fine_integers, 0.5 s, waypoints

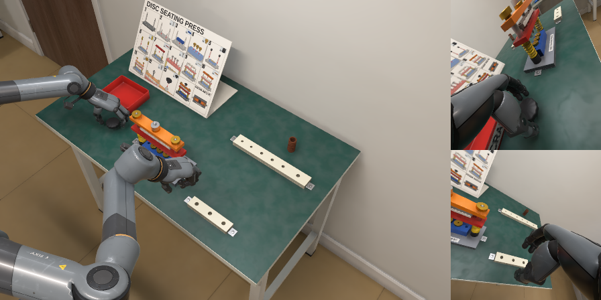R 571 -258 204, 1 0 -100, 97 -26 1, 47, tips 16 15 124, 26 78 125, 6 78 125, -13 40 66. L 655 214 29, 0 0 -100, -66 75 0, 62, tips 17 -8 123, 27 -86 125, 6 -86 125, -13 -40 67. Base. Camera 169 -817 1222, 45 42 -79, 69 -72 0
57103,-25756,20359,24918,19127,125,4675,1649,1492,12388,2638,7802,12450,560,7831,12452,-1311,4024,6629,65532,21381,2945,11120,-29353,2,6211,1664,-752,12344,2712,-8587,12471,560,-8641,12454,-1308,-4003,6677,0,0,0

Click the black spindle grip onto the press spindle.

57127,-25720,20311,24917,19126,126,4667,1659,1499,12390,2637,7848,12420,560,7879,12411,-1331,4022,6639,65500,21398,3003,11270,-29339,131,4832,1669,-1485,12345,2686,-7817,12471,560,-7875,12457,-1327,-4005,6617,3,0,0
